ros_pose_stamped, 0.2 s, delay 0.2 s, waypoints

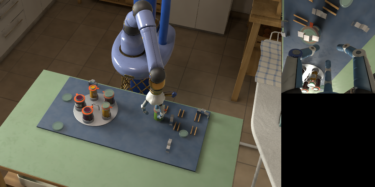R 500 263 134, -1 -1 -100, 100 -9 -1, 54, tips 0 -35 147, 31 17 147, -30 17 147. Base. Camera 1719 542 1537, -67 -20 -72, -31 95 3
pose: {position: {x: 0.5000, y: 0.2629, z: 0.1338}, orientation: {x: -0.737, y: -0.676, z: 0.006, w: 0.001}}
gripper: {position: 0.0540}
thumb: {thumb_x: 0.0000, thumb_y: -0.0347, thumb_z: 0.1466}
index: {index_x: 0.0306, index_y: 0.0173, index_z: 0.1467}
middle: {middle_x: -0.0304, middle_y: 0.0175, middle_z: 0.1467}
base: {forward: 0.0000, left: 0.0000, turn_left: 0.000}

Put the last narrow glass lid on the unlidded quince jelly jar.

pose: {position: {x: 0.4948, y: 0.3618, z: 0.1123}, orientation: {x: -0.732, y: -0.682, z: -0.002, w: 0.004}}
gripper: {position: 0.0539}
index: {index_x: 0.0309, index_y: 0.0172, index_z: 0.1467}
middle: {middle_x: -0.0298, middle_y: 0.0170, middle_z: 0.1466}
base: {forward: -0.0003, left: 0.0004, turn_left: 0.000}
